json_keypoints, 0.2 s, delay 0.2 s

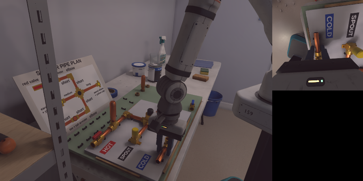R 480 -127 72, 0 -1 -100, 50 -86 0, 23. Base. Camera 832 246 509, -49 -77 -40, -85 52 3
{"arm": {"points": [480.2, -125.8, 191.9, 468.8, -108.0, 71.8, 490.7, -145.5, 72.0]}, "base": [0.0, 0.0, 0.000]}

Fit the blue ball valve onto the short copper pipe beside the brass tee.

{"arm": {"points": [478.4, -126.1, 208.7, 466.9, -108.3, 88.6, 488.8, -145.9, 88.8]}}
